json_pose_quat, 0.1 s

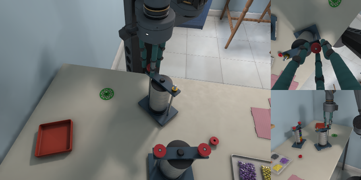R 343 -277 223, -1 0 -100, -87 -49 1, 41. Base. Camera 668 -539 657, -50 30 -81, 54 84 -2
{"arm": {"position": [0.343, -0.277, 0.223], "rotation": [0.001, 0.862, -0.506, -0.005], "gripper": 0.041}, "base": [0.000, 0.000, 0.000]}

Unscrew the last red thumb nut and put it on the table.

{"arm": {"position": [0.343, -0.278, 0.223], "rotation": [0.003, 0.810, -0.586, -0.001]}}
